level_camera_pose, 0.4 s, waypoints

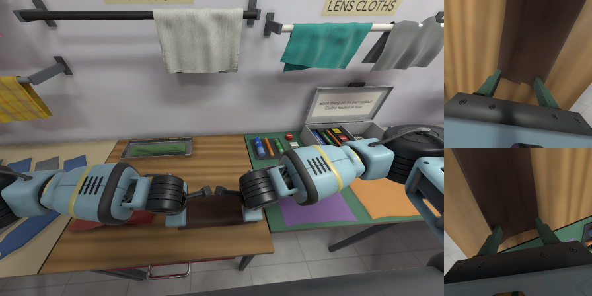R 78 498 224, 0 96 27, -6 -27 96, 69. L -126 498 210, -3 96 26, 8 26 -96, 69. Base. Head -5 45. Camera 1314, 0 71 71, 100 0 0
R519625306500596527494473596069 L469625302497596526508526404069 B500500500 E500500

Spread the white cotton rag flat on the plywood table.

R519624303501600504494496600090 L469624300499600503509503400090
